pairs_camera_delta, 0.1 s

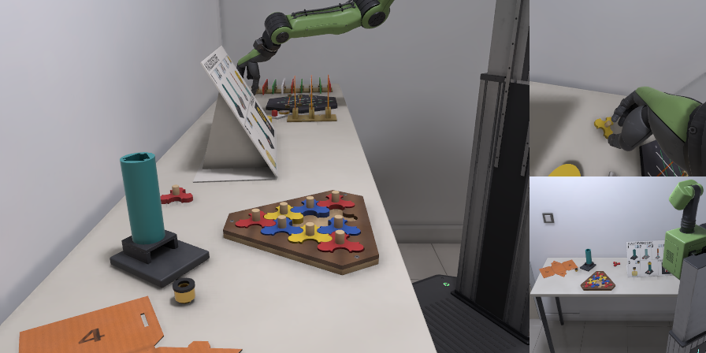R -50 -271 1449, -1 91 42, -73 -30 62, 23, tips 15 28 125, 24 66 125, 7 66 125, -10 41 66. Base. Camera 344, -4 -94 -35

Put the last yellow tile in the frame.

position x=-25 y=+2 z=+33 rotation rx=-0.9 ry=+6.6 rz=+0.9 grip=+1 thumb thumb_x=+0 thumb_y=-1 thumb_z=+0 index index_x=+0 index_y=+0 index_z=+0 ring ring_x=+0 ring_y=+0 ring_z=+0 | base forward=+0 left=+0 turn_left=+0.0
